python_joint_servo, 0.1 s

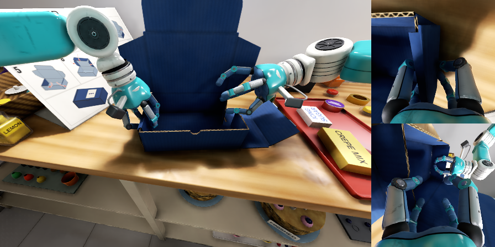R joints 44 47 -57 85 133 -50 -46, 458 -100 100, -5 92 -38, 62 33 72, 58, tips 0 -36 123, 36 0 124, 0 36 123, -36 0 124. L joints 52 35 -60 96 67 -78 22, 435 99 29, 1 -25 -97, -75 64 -17, 15, tips 0 15 118, 13 0 118, 0 -13 118, -18 0 119. Torso joints 530. Base. Head 0 41. Camera 159 0 272, 75 0 -66, 0 -100 0
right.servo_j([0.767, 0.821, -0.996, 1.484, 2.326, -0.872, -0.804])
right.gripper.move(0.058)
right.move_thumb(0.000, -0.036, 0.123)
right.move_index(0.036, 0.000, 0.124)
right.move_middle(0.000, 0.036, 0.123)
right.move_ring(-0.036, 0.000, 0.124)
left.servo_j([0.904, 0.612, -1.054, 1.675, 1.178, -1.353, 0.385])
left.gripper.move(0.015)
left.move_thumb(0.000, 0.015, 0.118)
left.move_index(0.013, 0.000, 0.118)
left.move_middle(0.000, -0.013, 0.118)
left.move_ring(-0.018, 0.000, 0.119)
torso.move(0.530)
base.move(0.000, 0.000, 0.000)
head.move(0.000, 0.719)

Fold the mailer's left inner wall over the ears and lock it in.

right.servo_j([0.761, 0.808, -0.996, 1.460, 2.332, -0.886, -0.815])
right.gripper.move(0.059)
right.move_thumb(0.000, -0.037, 0.123)
right.move_index(0.036, 0.000, 0.123)
right.move_ring(-0.045, 0.000, 0.124)
left.servo_j([0.850, 0.648, -1.006, 1.690, 1.222, -1.276, 0.320])
left.gripper.move(0.000)
left.move_thumb(0.000, 0.010, 0.115)
left.move_index(-0.001, 0.000, 0.110)
left.move_middle(0.000, 0.002, 0.110)
left.move_ring(-0.002, 0.000, 0.110)
